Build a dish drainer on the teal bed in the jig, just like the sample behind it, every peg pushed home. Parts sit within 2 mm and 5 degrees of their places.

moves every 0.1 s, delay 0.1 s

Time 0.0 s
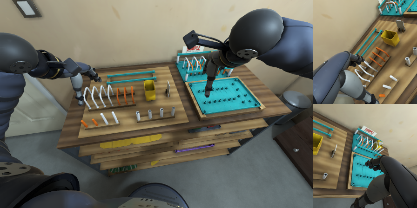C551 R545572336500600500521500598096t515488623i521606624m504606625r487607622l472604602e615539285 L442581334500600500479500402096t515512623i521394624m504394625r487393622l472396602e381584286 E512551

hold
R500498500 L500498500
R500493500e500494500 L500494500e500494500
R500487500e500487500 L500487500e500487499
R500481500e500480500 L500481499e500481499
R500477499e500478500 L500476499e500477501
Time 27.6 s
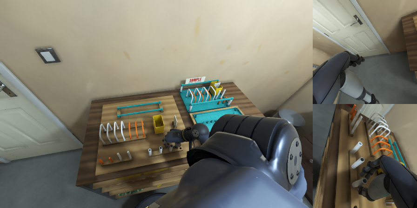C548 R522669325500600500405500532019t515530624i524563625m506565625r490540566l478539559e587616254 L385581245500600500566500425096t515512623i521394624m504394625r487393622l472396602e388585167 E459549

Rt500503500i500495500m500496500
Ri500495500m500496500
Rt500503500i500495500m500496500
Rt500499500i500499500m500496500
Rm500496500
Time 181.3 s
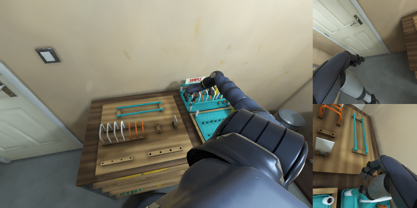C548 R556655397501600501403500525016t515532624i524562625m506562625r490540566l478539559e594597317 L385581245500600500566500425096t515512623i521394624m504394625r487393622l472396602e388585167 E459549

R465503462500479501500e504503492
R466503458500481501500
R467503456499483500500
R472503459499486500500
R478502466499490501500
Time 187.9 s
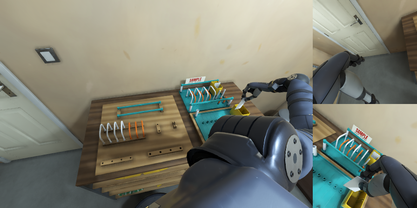C548 R635632382484599497472498596000t515538624i524552626m506552626r490539562l478540555e612587294 L385581245500600500566500425096t515512623i521394624m504394625r487393622l472396602e388585167 E459549

R515501502499507500500
R506501501
hold
hold
R500501499500500499500
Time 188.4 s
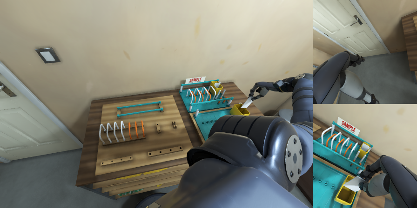C548 R641632382483599497481499598000t515538624i524552626m506552626r490539562l478540555e612586296 L385581245500600500566500425096t515512623i521394624m504394625r487393622l472396602e388585167 E459549

hold
hold
hold
hold
R500501500502501500500
R500502499504502501500
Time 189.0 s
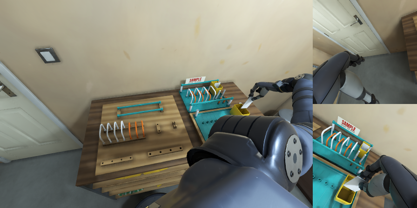C548 R641633382484599498481499598000t515538624i524552626m506552626r490539562l478540555e612586295 L385581245500600500566500425096t515512623i521394624m504394625r487393622l472396602e388585167 E459549

R500502498505502501500
R500501499505502501500
R500501499
R500502500502500500500
R500504500
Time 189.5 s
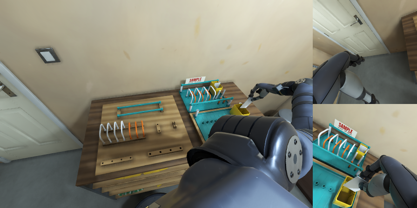C548 R641633382483598505484492598000t515538624i524552626m506552626r490539562l478540555e611589292 L385581245500600500566500425096t515512623i521394624m504394625r487393622l472396602e388585167 E459549

R500506500
R500506500
R500506500
R501504500
hold
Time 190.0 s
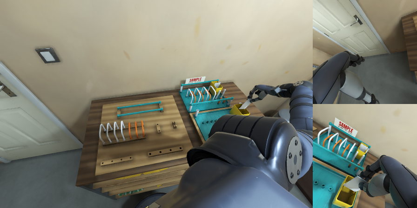C548 R641637382483598506484491598000t515538624i524552626m506552626r490539562l478540555e611591292 L385581245500600500566500425096t515512623i521394624m504394625r487393622l472396602e388585167 E459549

R501500500
R500500500500501499500
R498501500501501497500
R497502499501500495500
R496503499501500495500
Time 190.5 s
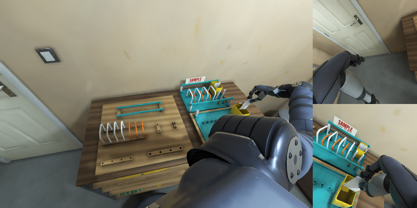C548 R641637382486599507485491598000t515538624i524552626m506552626r490539562l478540555e610591291 L385581245500600500566500425096t515512623i521394624m504394625r487393622l472396602e388585167 E459549

R496504499501500495500
R495505499501500495500
R495506499501500495500
R495508499501500496500
R495508499501500496500
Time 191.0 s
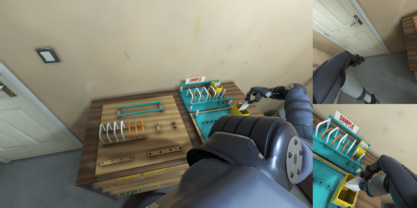C548 R639640382495600508484491598000t515538624i524552626m506552626r490539562l478540555e610594286 L385581245500600500566500425096t515512623i521394624m504394625r487393622l472396602e388585167 E459549

R497505499
hold
hold
R500504500
R500509500
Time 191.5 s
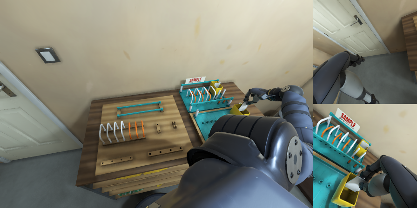C548 R638642382498600509483491598000t515538624i524552626m506552626r490539562l478540555e609596284 L385581245500600500566500425096t515512623i521394624m504394625r487393622l472396602e388585167 E459549

R500516500
R500521500
R500523500
R500523500
R499518500
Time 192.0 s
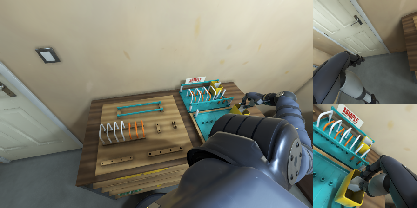C548 R638652382498600509483491598000t515538624i524552626m506552626r490539562l478540555e607599286 L385581245500600500566500425096t515512623i521394624m504394625r487393622l472396602e388585167 E459549

R499511500
R500505500
hold
hold
hold
Rt500504499r500499500
